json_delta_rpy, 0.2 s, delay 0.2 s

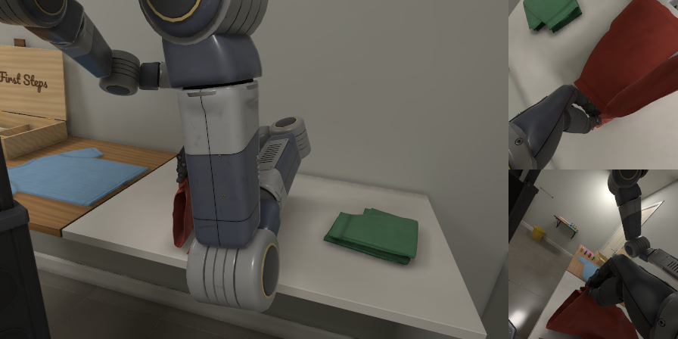R 255 17 174, -22 51 -83, -31 77 55, 0, tips 13 38 124, 22 48 125, 3 50 127, -13 47 121, -27 49 109. L 507 120 96, -21 52 -83, -31 77 56, 0, tips 17 -39 125, 22 -53 126, 8 -52 126, -13 -47 121, -27 -49 109. Base. Camera -186 -479 462, 75 54 -37, 61 -79 7

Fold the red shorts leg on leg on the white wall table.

{"right": {"position": {"x": 0.1, "y": -0.9, "z": -1.2}}, "left": {"position": {"x": -0.1, "y": -0.5, "z": -0.3}}}
